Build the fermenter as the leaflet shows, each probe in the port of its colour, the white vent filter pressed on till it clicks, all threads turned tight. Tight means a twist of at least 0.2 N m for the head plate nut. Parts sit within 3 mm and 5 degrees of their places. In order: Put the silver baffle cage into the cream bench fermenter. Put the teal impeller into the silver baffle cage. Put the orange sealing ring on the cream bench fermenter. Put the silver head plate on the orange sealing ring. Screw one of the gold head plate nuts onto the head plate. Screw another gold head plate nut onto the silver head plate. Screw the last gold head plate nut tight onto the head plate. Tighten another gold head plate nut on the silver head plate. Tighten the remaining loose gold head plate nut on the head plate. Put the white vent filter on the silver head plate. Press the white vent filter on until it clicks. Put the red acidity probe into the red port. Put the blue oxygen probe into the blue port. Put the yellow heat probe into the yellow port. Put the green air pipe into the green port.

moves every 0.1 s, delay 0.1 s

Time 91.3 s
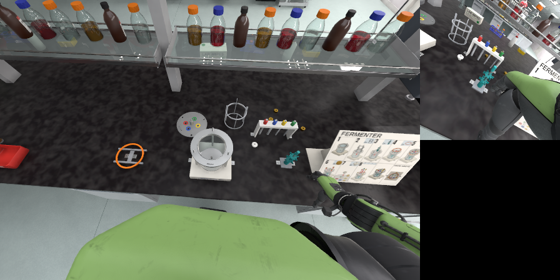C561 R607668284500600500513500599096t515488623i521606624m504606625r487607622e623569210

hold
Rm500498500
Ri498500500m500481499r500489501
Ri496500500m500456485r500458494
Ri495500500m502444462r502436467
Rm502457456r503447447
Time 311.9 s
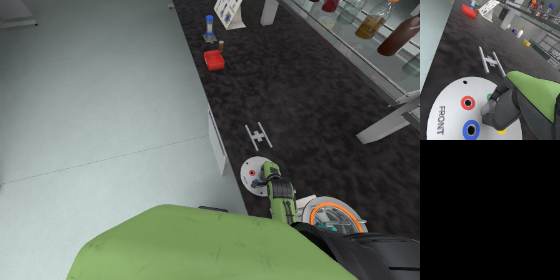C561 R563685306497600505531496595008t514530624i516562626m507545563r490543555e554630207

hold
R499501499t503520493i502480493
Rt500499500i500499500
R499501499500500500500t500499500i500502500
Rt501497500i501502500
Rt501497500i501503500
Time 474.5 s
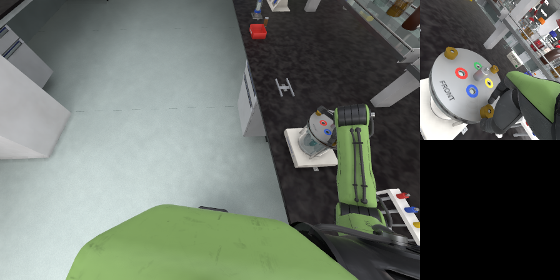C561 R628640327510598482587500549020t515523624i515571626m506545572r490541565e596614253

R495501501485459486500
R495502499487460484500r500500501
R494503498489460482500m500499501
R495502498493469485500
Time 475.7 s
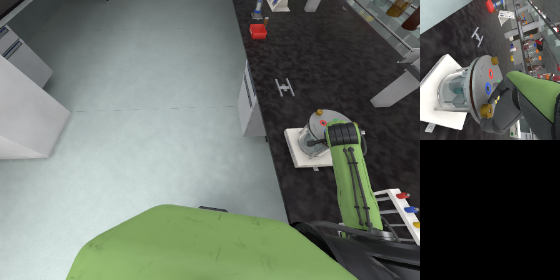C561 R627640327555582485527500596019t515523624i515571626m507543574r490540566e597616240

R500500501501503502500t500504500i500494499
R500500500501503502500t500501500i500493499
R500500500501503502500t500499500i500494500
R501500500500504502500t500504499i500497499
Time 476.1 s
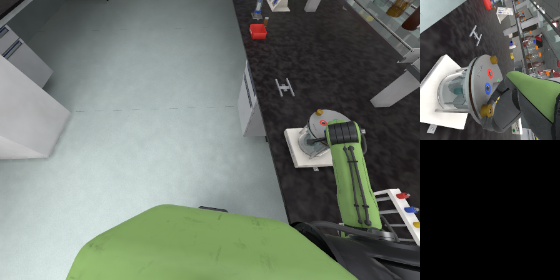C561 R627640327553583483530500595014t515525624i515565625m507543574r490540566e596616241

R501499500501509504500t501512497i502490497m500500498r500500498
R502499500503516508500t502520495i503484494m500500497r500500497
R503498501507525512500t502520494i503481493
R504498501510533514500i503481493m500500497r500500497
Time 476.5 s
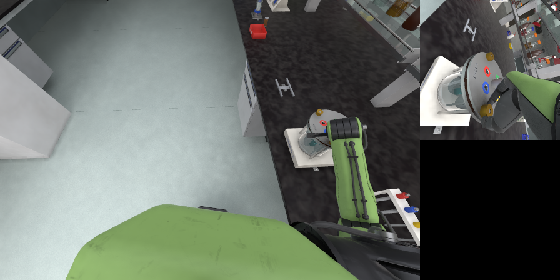C561 R627640327543588478545500589011t514527624i516563625m507544572r490540564e596616244

R505498500512538515500t503520494m500500497r500500497
R504498499514540513500m500500497
R504498498517541511500m500500497r500500497
R503498497519541509500
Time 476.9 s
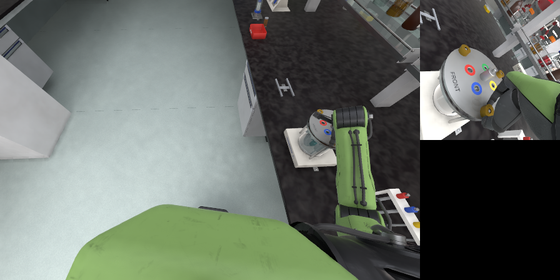C561 R628640327512597481585500553011t514527624i516563625m507544568r490540561e595614252

R502499496521540506500m500500497r500501497
R501499496524538504500
R500500495529533501500t505520494m500500497r500501498
R500501494536525498500
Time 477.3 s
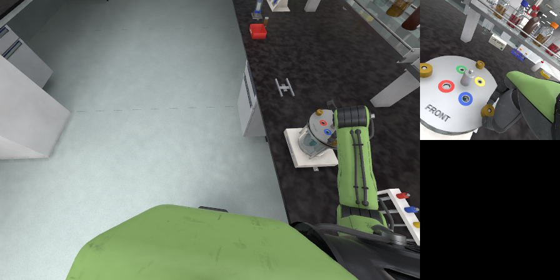C561 R628640327500600510600499501011t512527624i516563625m507544565r490541558e596614252

R499500494531515497500m500501498r500501498
R500500496517506499500t509520495
hold
hold
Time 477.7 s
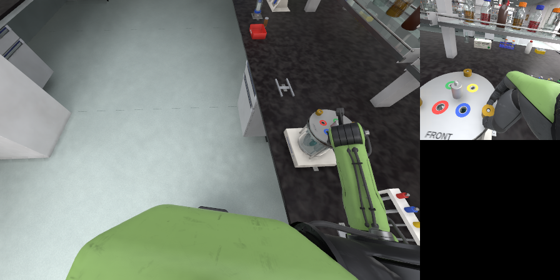C561 R628640327508591542598500482011t512527624i516563625m507545563r490542556e599614239

R500500501498500500500t506515496i502486496r500501500
R501500501496500500500t502505499i501495499r500501500
R501499501495499501500t500499500i500501500r500499500
R501499502492498501500t500497500i500502500r500499500
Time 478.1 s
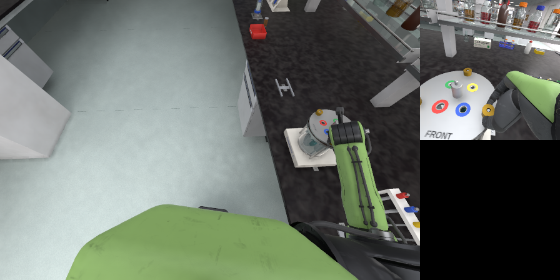C561 R628640327507592539598500482012t513527624i516564625m507545563r490543556e598614240

R501499503486495501500t500497500i500503500
R501499504480490502500t500496500i500503500
R501499505475480501500i500503500
R500499505473470499500m500499502r500500502
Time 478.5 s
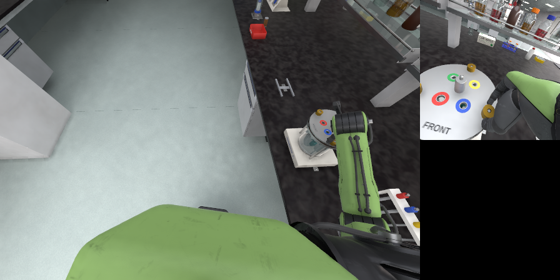C561 R628640327502598518600499492018t512523624i516567625m507545563r490542556e597614247

R499500504474464497500t501500500i499502500m500499506r500499505
R498500503477461495500t502500500i499502500m500498507r500499507
R497500503481460492500m499499507
R496501502483459489500t502500500m499500505r500499505
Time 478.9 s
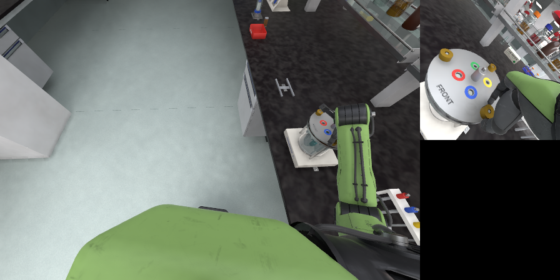C561 R628640327507599485591500542019t513522624i515570625m507543569r490541561e596614254

R495502501485459487500m500500502r500499504
R495502500486459485500m500501502
R495502499488460483500m500501502
R495502499491463482500
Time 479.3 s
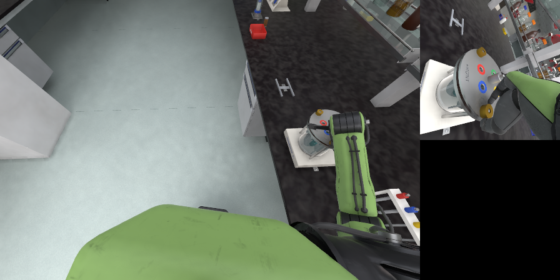C561 R628640327537590477553500585019t515522624i515571625m506543573r490540566e596615248

R496501499495476488500
R498501500498490495500
R499501501
R499501501
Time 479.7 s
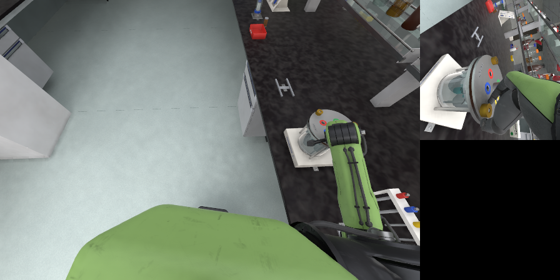C561 R628640327556582485526500596020t515522624i515571625m506544574r490540566e597616240

Rt501504500i500496500
R500500500501501501500i500495500
R500500500501503501500t500504500
R500500500500503502500t500501500i500495500
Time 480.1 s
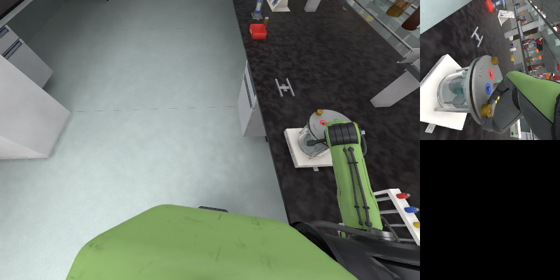C561 R627640327555582485527500596015t515525624i515568626m506544574r490540566e596616240

R500500501500504502500t500498500i500495500
R500500501501504502500i500495500
R501500500501505503500t500501500i500498499
R502499500502512506500t501507499i501493498m500500499r500500499
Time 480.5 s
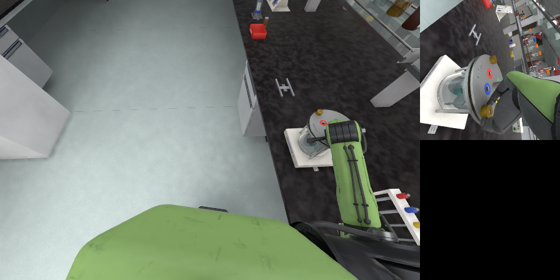C561 R627640328551584483532500595015t515524624i515564626m506544574r490540566e596616241

R503499500504520510500t501512498i502489497m500500497r500500497
R504498501508529513500t500509498i501490497
R504498500511536515500t501509498m500500497r500500497
R504498499514540514500t503511497i501490497m500500497r500500497
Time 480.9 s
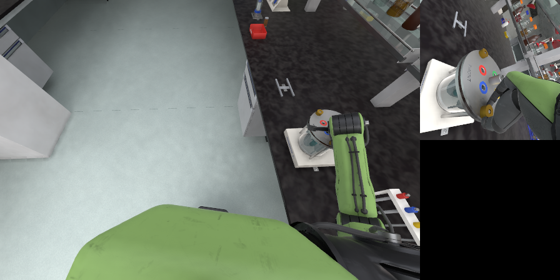C561 R628640328532592477560500580012t513526624i516562625m506544572r490540563e596615247

R504498497516541512500t505514497i502488497m500500497
R504498496517541510500t506516496i502487496m500500497r500500497
R504499495519541508500t503517496i502484495m500500497r500500497
R502499494522539505500t503518495i502482493m500500497
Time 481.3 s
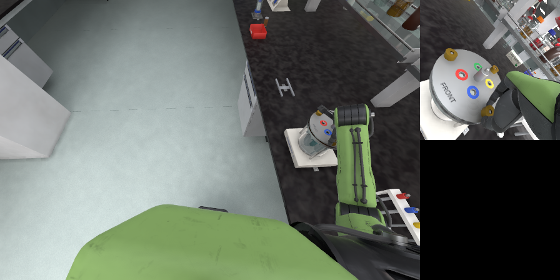C561 R628640328504599489594500534011t514527624i516562625m506544568r490540560e596614253

R501500492526536502500t504519495i503481493m500500497r500501498
R500501491532529499500m500500497r500501498
R499501490535521498500t506519494m500500497
R499501492525511498500
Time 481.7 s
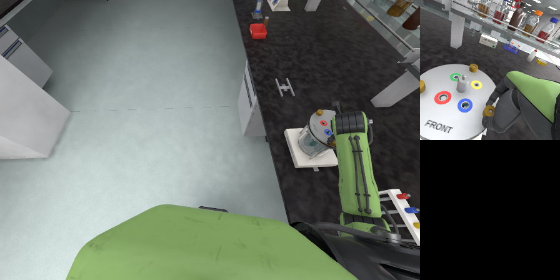C561 R628640327505596528599498488010t515528624i517561625m506544564r490541557e597614247

Rm500501499r500501499
hold
R498499498500500500500
Rr499501500
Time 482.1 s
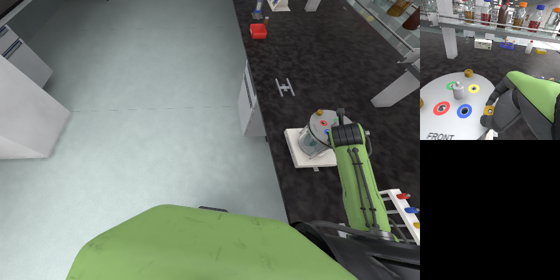C561 R629640327508590542598500482010t517528624i518561625m506545563r490542556e599614238

hold
Rt501514496i500487495r500501500
Rt500505499i500496499r501500500
Rt500499500i500501500r501499500
Rt500498500i501502500
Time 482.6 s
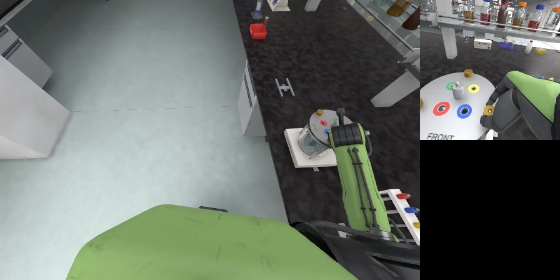C561 R628640327508590542598500481011t517527624i517561625m506545563r490543556e599614238

Rt500498500i501503500
Rt499497500i500504500
Rt498496500i499508500m500499505r500499504
Rt498496500i498506500m500500506r500499505
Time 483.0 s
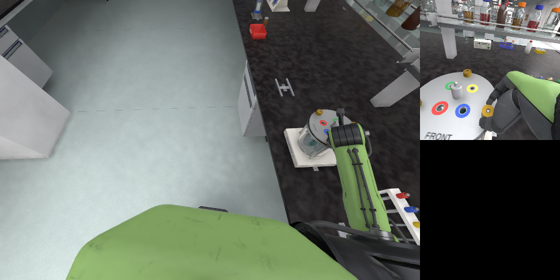C561 R628640326508590542598500482017t517523624i518566625m506545563r491542556e599614238

Rt498499500i498504500m500500506r499500507
Rt499501500m500500506r500499506
R500499500m500499505
R500493500500502500500m500500502r500499503
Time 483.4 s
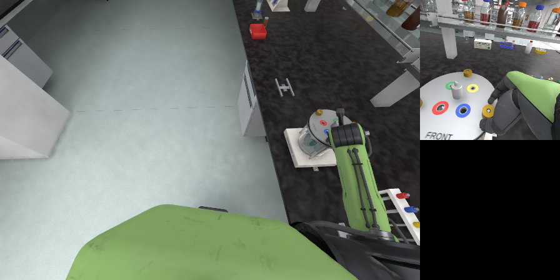C561 R628640327508590542598500482021t515522624i516571625m506544571r490541564e599614238

R500485500500504500500m500500502
R499477500500505500500
R499473500500506500500
R499474500500505500500
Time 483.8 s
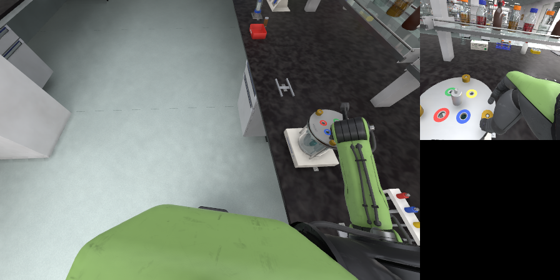C561 R628633326510590541597500476020t515522624i516571625m506544574r490540566e600613241

R500479500500504500500
R500488500
hold
R500499500
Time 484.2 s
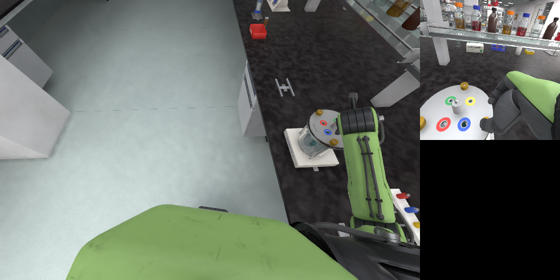C561 R628626326512590541596500472020t515522624i516571625m506544574r490540566e601611245

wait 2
R500499502498497499500
R501499505496493498500
R501498508494489497500
R500497510493486497500
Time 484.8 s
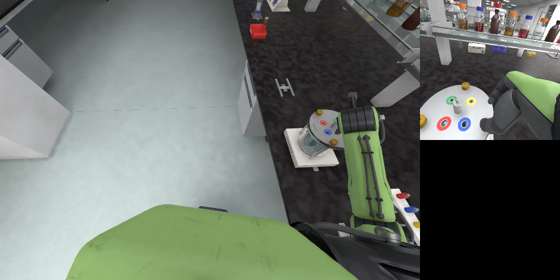C561 R628626327512591539597498476020t515522624i516571625m506544574r490540566e601611246

R499497512492484496500
R499497513492484495500
R499497513492484495500
R499497513492484495500
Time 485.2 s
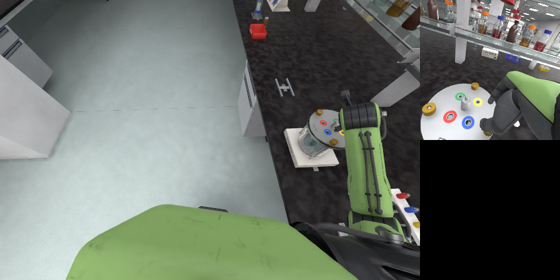C561 R628625332509595531600491498020t515522624i516571625m506544574r490540566e600611248

R499497513492483495500
R498498513492483494500
R498498513492484494500
R498499513492484494500
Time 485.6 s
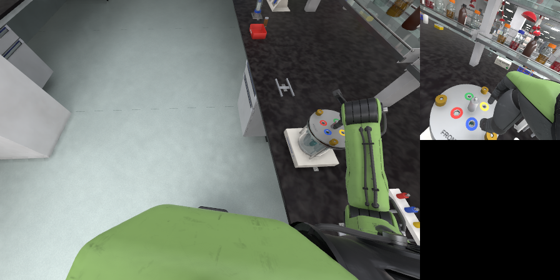C561 R628624336510597522596485522020t515522624i516571625m506544574r490540566e599611252

R498500514492484494500
R497500514492484494500
R498500514492484494500
R498501514493484493500
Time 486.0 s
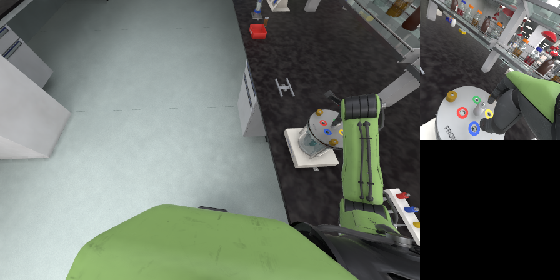C561 R627624342514598513587482545020t515522624i516571625m506544574r490540566e597612256

R498501514493484493500
R497502513492484493500
R497502514492485493500
R497503514492485493500
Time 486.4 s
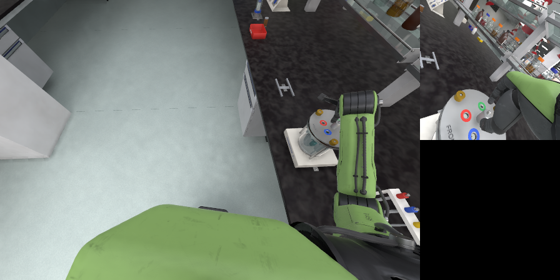C561 R627624347522597506572480566020t515522624i516571625m506544574r490540566e595612260

R498503514492485492500
R497503514492484492500
R497504514492484492500
R497504514492485492500
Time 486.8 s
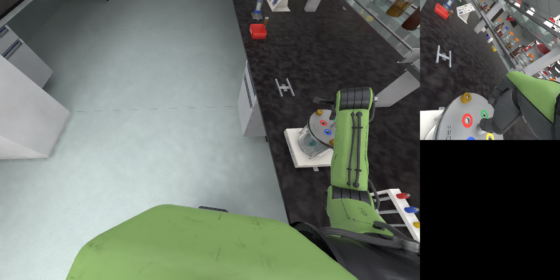C561 R627625352531595500554482582020t515522624i516571625m506544574r490540566e592612264

R497504514492485492500
R497505514492485492500
R497505513492485492500
R497505513492485491500
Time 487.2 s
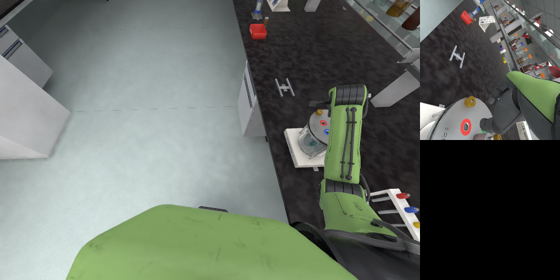C561 R626627358542591497533488593020t515522624i516571625m506544574r490540566e589612269

R498504513492486491500
R498504513493487492500
R498504510494489493500
R498503508495491495500
